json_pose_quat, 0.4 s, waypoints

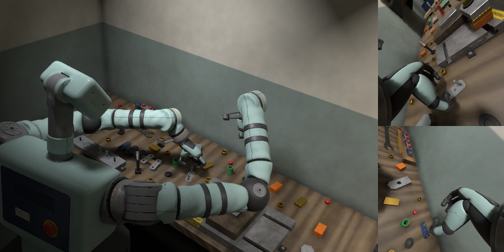R 610 -306 174, 0 0 -100, 91 41 0, 19, tips 14 17 91, 14 61 92, 5 37 62. L 503 -177 41, 0 1 -100, -16 99 1, 22, tips 14 -15 91, 14 -63 91, 5 -37 63. Base. Camera -497 -643 942, 75 37 -55, 46 -89 4
{"right": {"position": [0.610, -0.306, 0.174], "rotation": [0.001, 0.541, 0.841, 0.000], "gripper": 0.019, "thumb": [0.014, 0.017, 0.091], "index": [0.014, 0.061, 0.092], "middle": [0.005, 0.037, 0.062]}, "left": {"position": [0.503, -0.177, 0.041], "rotation": [0.002, -0.082, 0.997, 0.004], "gripper": 0.022, "thumb": [0.014, -0.015, 0.091], "index": [0.014, -0.063, 0.091], "middle": [0.005, -0.037, 0.063]}, "base": [0.000, 0.000, 0.000]}

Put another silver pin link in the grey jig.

{"right": {"position": [0.610, -0.307, 0.174], "index": [0.014, 0.062, 0.092]}, "left": {"position": [0.498, -0.175, -0.002], "rotation": [-0.003, -0.077, 0.997, 0.000], "gripper": 0.018, "thumb": [0.014, -0.017, 0.091], "index": [0.014, -0.061, 0.092], "middle": [0.005, -0.037, 0.062]}}
